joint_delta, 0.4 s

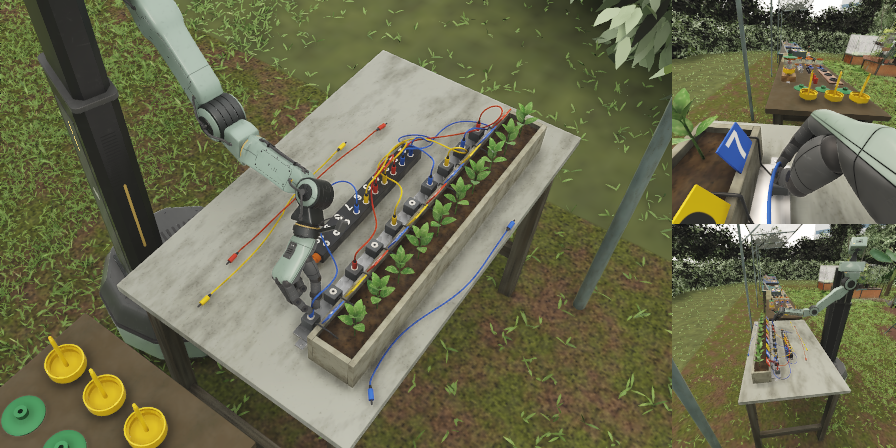R joints 80 41 53 -42 -73 111, 74 -772 882, 4 -52 -86, -100 -8 0, 0, tips 21 43 148, 22 64 149, 8 54 76, -13 51 68. Torso joints 642. Base. Camera -379 -1541 2270, 36 52 -77, 83 -56 0

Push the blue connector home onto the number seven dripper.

R504501474501512506500t500510497i501492497m500500500r500499501 B500500500
